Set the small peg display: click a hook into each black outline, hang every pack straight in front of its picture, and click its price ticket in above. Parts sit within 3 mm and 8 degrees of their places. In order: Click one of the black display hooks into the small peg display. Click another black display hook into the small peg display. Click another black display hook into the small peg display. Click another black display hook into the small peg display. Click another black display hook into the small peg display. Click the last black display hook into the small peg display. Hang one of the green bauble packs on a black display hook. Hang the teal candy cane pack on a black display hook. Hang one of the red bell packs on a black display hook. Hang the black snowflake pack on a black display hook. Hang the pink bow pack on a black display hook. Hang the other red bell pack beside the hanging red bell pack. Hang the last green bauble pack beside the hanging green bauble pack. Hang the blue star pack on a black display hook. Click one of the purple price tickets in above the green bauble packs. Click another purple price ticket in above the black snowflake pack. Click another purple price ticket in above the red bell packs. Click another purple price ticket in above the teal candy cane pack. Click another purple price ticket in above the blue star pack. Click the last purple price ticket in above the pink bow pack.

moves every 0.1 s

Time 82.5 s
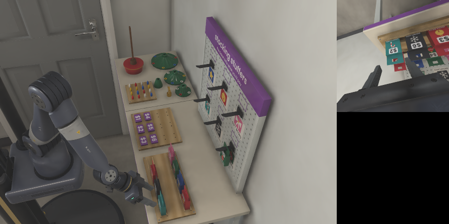C545 R488763397566575506481509598065e419643414

R490513496507496504500
R495508499504497503500
R498504500502498502500
hold
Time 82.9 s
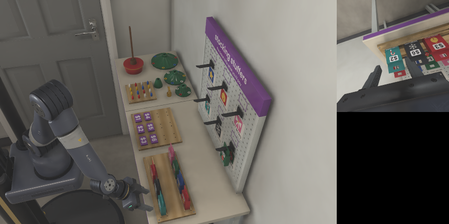C545 R485767396562577515476501597065e420646410

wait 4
R500500501
hold
hold
hold
R503503501
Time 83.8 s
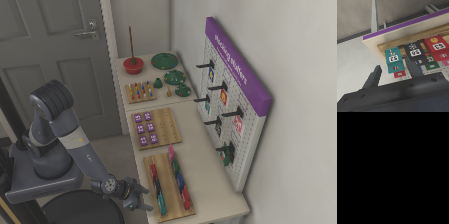C545 R485768396562577515476501597065e420646410

R507509503501501500500
R513516505
R517522506
R519524505
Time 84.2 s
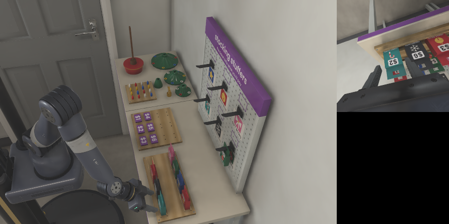C545 R490774398562577515477500597065e428651408

R517522504
R512514503
R506507502
R502503501
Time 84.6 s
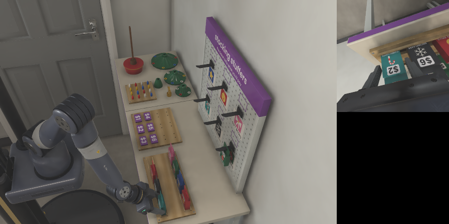C545 R496781399562577515477500597065e435657406

hold
hold
R499499500500500500488
hold
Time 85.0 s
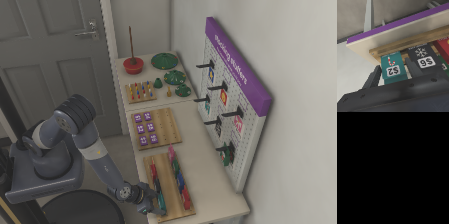C545 R496781400562577515477500597062e435657406

hold
hold
R499498500
R500493500
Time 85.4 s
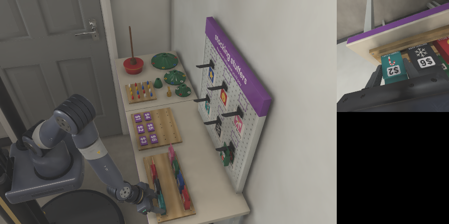C545 R496781399562577515477500597055e435657406

R500486500
R500475501499501499500
R500464502499502498500
R502455506497503497500
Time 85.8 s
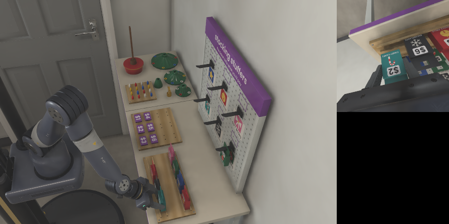C545 R496771400563576514478501598055e428650411

R504451511496504495500
R507452521495503493500
R508458529495502493500
R510463538496500494500
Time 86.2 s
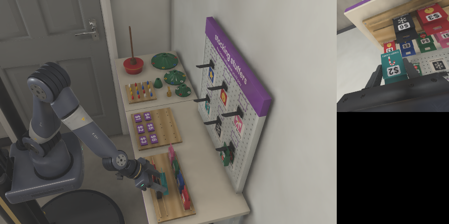C545 R499751408570571505483510598055e415639425

R511468544498498494500
R512474548499497495500
R512479551499496496500
R512483553500495497500
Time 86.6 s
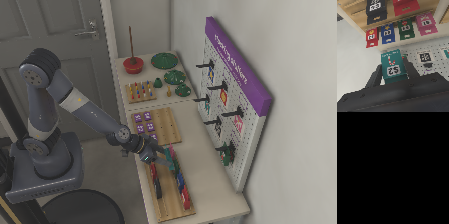C545 R504739429575566506480514597055e407636435

R513486554501494498500
R513490554502494498500
R513493554502495499500
R513496555502495499500
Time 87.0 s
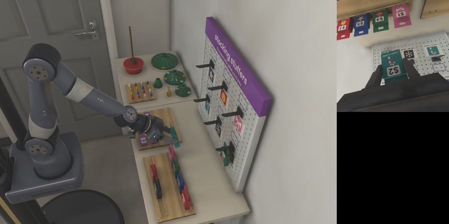C545 R509735449576564512474513596055e408636441

R513498555501495500500
R513501555502496501500
R512503554502497501500
R512506553502497502500
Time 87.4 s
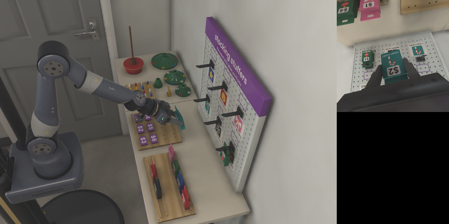C545 R516735476574565518468511594055e414638449

R513510553502498503500
R514514551502499504500
R513518550502501504500
R512525544502503506500
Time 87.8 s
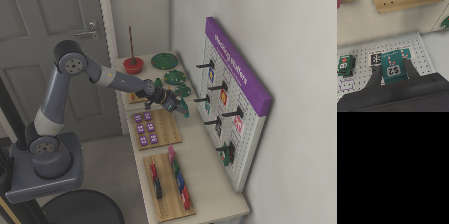C545 R522741499570568520467506594055e424645460

R512531539502505507500
R511532529502506508500
R510529520501505507500
R507520510501503505500
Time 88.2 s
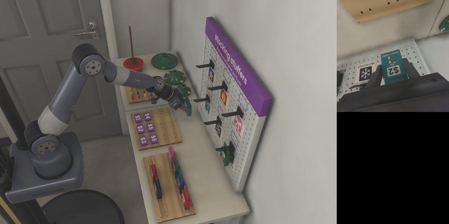C545 R527755513564575516474501597055e434656471

R504510504500502503500
R502503501
hold
hold
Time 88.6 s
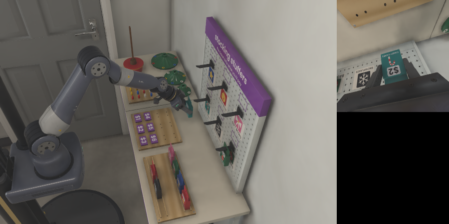C545 R528758514562577515476501597055e436659473

hold
hold
R499498498
R499498497
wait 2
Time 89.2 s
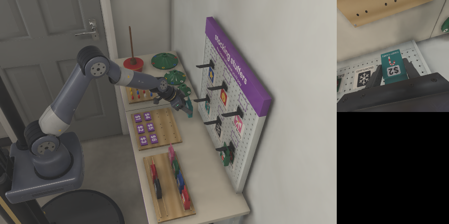C545 R528758514562577515476501597055e436658472

hold
R506500501
R513501502501501499500
R518503503
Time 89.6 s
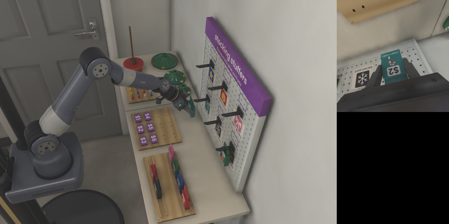C545 R532759515563577515477500597055e438660473

R520503504
R520502504
R518501503
R513500502
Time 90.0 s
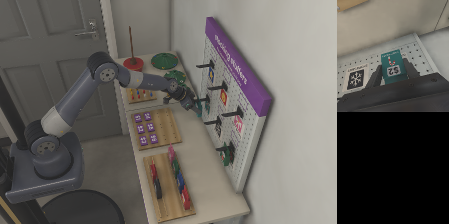C545 R541760517563577515477500597055e443666474

R508500501
R504500501
R502500500
hold
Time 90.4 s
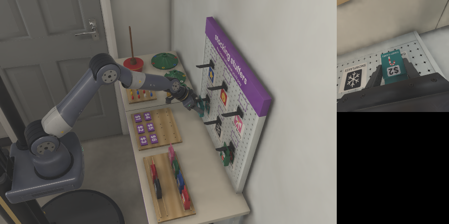C545 R543761517563576515477500597055e445668475

hold
hold
R499499499500500500517
hold
hold
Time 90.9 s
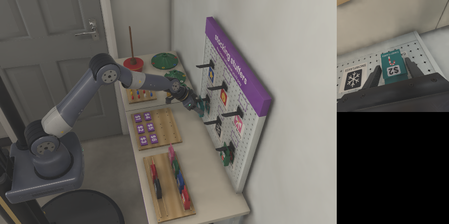C545 R543761517563577515477500597065e444668475

hold
R498498499
R495495498
R487490496500499500500
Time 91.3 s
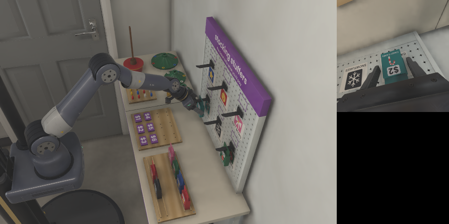C545 R542760517563577515477500597072e444667475

R478487493
R469488488499498500493
R462491482499495499500
R460495474498493499500
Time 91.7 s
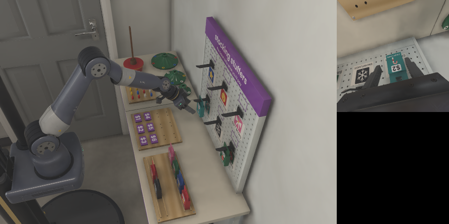C545 R532756514562576516474501596065e436657470

R461499467497493499500
R463501462497494500500
R465502458498495501500
R467502457498497501500
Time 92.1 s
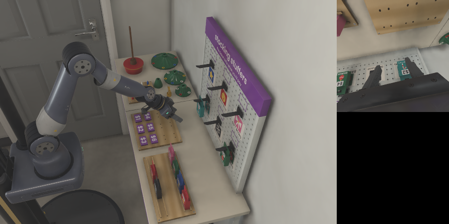C545 R515755499561576520464505593065e427647461

R469503456498499501500
R470504455
R470504454499501501500
R470504453499502502500
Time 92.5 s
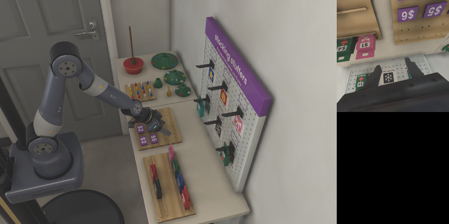C545 R500757477560578519462506592065e420641452

R472505454500503501500
R472506453500504501500
R473506453500505501500
R474507452501506501500
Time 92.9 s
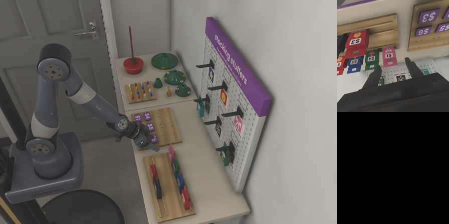C545 R488760457560579516467505594065e414638443

R475508452501506500500
R478510456502506500500
R481512461503505500500
R486513471503503499500
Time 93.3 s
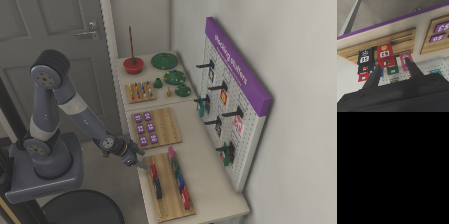C545 R478764438561578514475502597065e415638434

R492510482502501499500
R497506491501500499500
R499503496
hold
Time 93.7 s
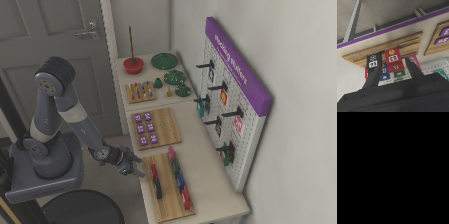C545 R475767433562577516476500597065e419640430

hold
R500499500
hold
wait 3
R500501501
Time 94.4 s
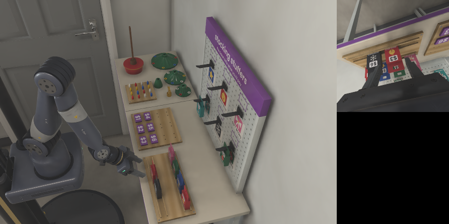C545 R475767433562577515476500597065e419640430

hold
hold
hold
R503503501
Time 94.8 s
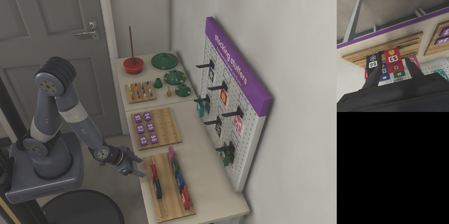C545 R476768434562577515476500597065e419641430

R507509502500501500500
R514517503
R518523504500501500500
R519524505
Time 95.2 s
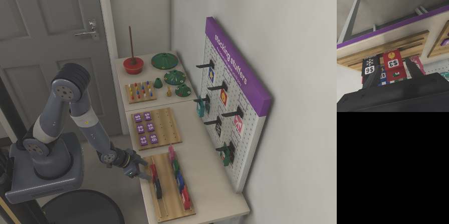C545 R481774435562577515477500597065e429646430

R517521504
R512515503
R506508501
R502503500
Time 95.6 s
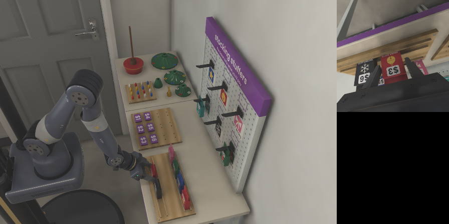C545 R487781436562577514477500597065e438652430

hold
hold
R499499500500500500488
hold
hold
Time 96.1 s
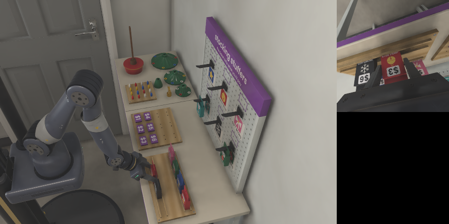C545 R487781436562577514477500597055e439653430

R500500500
R500499500
R500495500
R500488500
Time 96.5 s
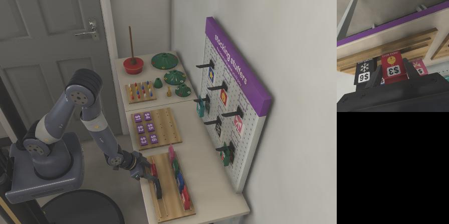C545 R487780436562577514477500597055e438652430

R501478501499500500500
R503469502497501500500
R507462505495501500500
R513458508493500499500
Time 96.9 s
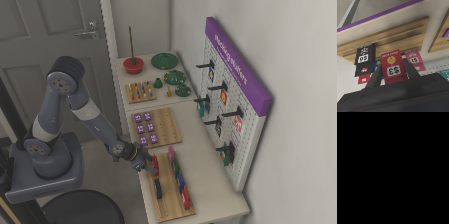C545 R489766438562578509478506597055e425643435

R520456514492500498500
R524458519494500497500
R527457524496499496500
R528458525498499496500
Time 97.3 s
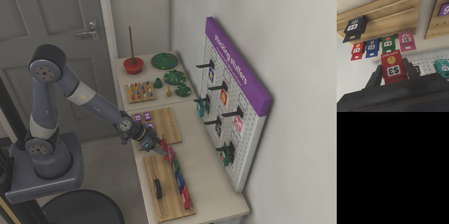C545 R500747447566575503478515596055e411637441

R529459527499499496500
R530460527500499496500
R530460527502499497500
R531460527503499498500
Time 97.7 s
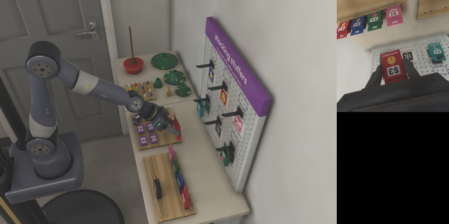C545 R513730458569572505478515596055e407636444

R532461528503499499500
R533463528504500500500
R532466526505500501500
R531469524505499503500
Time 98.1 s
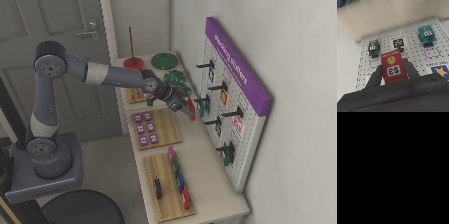C545 R528714470568572509477509597055e411637447

R528475522506499505500
R523483517505499505500
R516489510503499503500
R509495505502500502500
